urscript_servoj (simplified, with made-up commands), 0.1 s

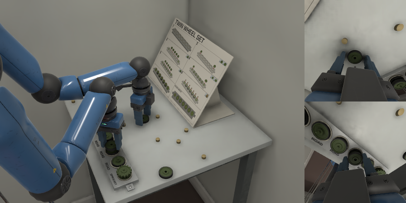R joints -43 8 97 0 -106 -2, 376 59 848, 0 0 -100, 71 -71 0, 44. L joints -6 20 76 0 -95 -48, 553 163 816, 0 0 -100, -82 -58 0, 60. Torso joints 711. Base. Camera 131 -711 1596, 38 71 -59, 87 -49 -4
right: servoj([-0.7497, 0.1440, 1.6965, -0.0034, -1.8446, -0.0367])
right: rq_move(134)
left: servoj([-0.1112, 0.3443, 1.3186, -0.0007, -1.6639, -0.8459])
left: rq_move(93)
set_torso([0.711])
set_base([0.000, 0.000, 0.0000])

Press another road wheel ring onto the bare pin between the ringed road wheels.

right: servoj([-0.7485, 0.1431, 1.6857, -0.0025, -1.8331, -0.0378])
right: rq_move(161)
left: servoj([-0.1106, 0.3460, 1.3157, -0.0003, -1.6621, -0.8465])
left: rq_move(91)
set_base([0.000, 0.000, 0.0001])
